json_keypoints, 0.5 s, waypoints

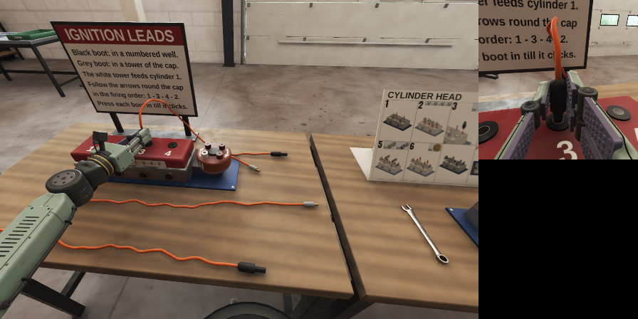R 735 382 149, 98 -19 -2, -19 -98 0, 18. Base. Camera 240 9 499, 76 8 -65, 11 -99 0
{"arm": {"points": [616.8, 404.7, 151.7, 738.2, 400.7, 149.4, 731.1, 363.5, 149.5]}, "base": [0.0, 0.0, 0.000]}

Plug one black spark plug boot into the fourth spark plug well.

{"arm": {"points": [617.6, 404.8, 137.0, 737.4, 392.1, 134.4, 733.5, 372.2, 134.5]}, "base": [0.0, -0.2, 0.000]}
